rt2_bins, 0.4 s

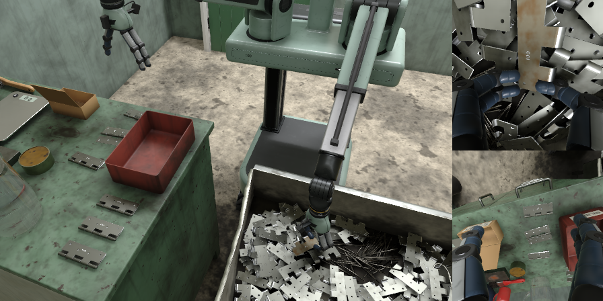R 478 -474 561, 3 -2 -100, 21 98 -1, 126, tips 0 -75 146, 12 74 147, -12 74 147. L 563 161 22, 14 8 -99, -65 -74 -16, 19, tips 0 19 128, 12 -18 131, -12 -17 131. Camera 1199 132 1054, -65 -28 -71, -35 93 -4

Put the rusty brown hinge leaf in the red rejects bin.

0 128 128 128 128 128 128 0 128 128 128 128 128 128 128 128 128 128 128 180 128 128 128 247 128 130 129 128 127 128 128 127 128
